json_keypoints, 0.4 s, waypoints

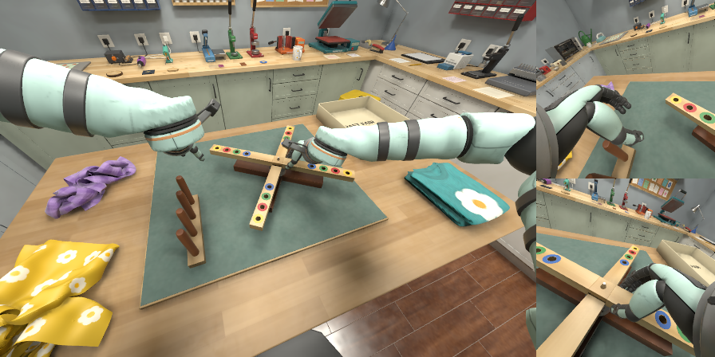R 586 -111 81, 15 42 -90, 94 -33 0, 26, tips 13 20 104, 20 58 105, 5 58 104. L 539 152 165, 36 -21 -91, -50 -87 0, 43, tips 12 -12 105, 20 -67 106, 5 -67 105. Base. Head -5 37. Camera 177 -7 456, 68 -6 -73, -8 -100 1
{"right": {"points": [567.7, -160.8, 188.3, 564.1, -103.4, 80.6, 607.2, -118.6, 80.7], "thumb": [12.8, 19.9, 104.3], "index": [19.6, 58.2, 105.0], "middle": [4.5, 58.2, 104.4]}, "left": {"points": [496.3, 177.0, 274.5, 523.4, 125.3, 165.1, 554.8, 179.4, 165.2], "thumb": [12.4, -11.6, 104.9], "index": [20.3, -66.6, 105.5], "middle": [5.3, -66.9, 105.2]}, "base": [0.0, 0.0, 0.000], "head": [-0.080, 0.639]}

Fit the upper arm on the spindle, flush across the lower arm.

{"right": {"points": [568.0, -160.9, 181.8, 571.3, -106.0, 74.0, 600.8, -116.5, 74.0], "thumb": [17.0, 54.6, 89.3], "index": [17.7, 39.3, 98.2], "middle": [4.3, 42.6, 98.0]}, "left": {"points": [496.3, 176.9, 274.5, 523.3, 125.1, 165.1, 554.8, 179.3, 165.2], "index": [20.2, -67.5, 105.5], "middle": [5.2, -67.7, 105.2]}, "base": [0.1, 0.2, 0.000], "head": [-0.079, 0.637]}
